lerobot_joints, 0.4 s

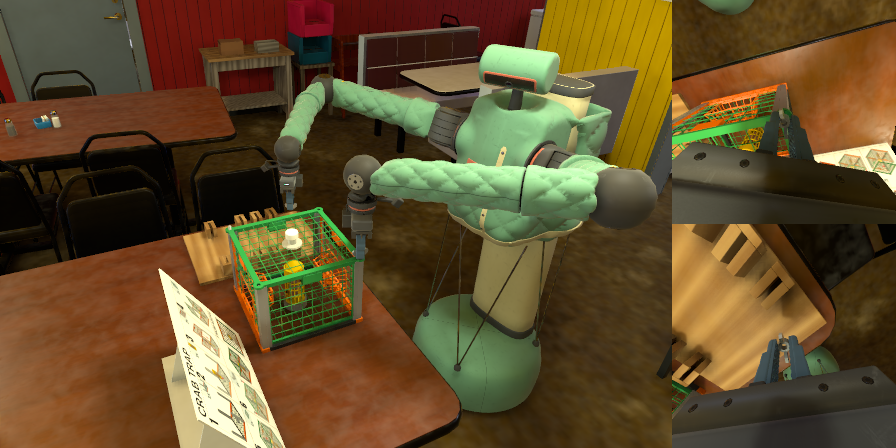R joints 108 68 -111 118 -87 83 -95, 664 -388 80, 0 0 -100, -60 -80 0, 15. L joints 118 39 -110 105 -70 83 26, 752 141 226, 0 0 -100, 57 82 0, 14. Torso joints 501. Camera 1337 916 903, -47 -71 -53, -84 55 0
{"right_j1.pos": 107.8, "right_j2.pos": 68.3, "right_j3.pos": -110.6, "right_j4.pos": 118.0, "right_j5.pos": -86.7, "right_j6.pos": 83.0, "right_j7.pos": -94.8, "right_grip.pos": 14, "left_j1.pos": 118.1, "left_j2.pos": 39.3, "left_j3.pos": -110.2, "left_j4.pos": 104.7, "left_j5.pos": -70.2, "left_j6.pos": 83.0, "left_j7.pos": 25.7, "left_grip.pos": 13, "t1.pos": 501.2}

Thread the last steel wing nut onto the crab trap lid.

{"right_j1.pos": 114.1, "right_j2.pos": 64.5, "right_j3.pos": -106.4, "right_j4.pos": 114.1, "right_j5.pos": -79.0, "right_j6.pos": 90.6, "right_j7.pos": -95.0, "right_grip.pos": 0, "left_j1.pos": 114.4, "left_j2.pos": 40.2, "left_j3.pos": -105.2, "left_j4.pos": 104.5, "left_j5.pos": -72.3, "left_j6.pos": 86.4, "left_j7.pos": -24.4, "left_grip.pos": 0, "t1.pos": 499.9}
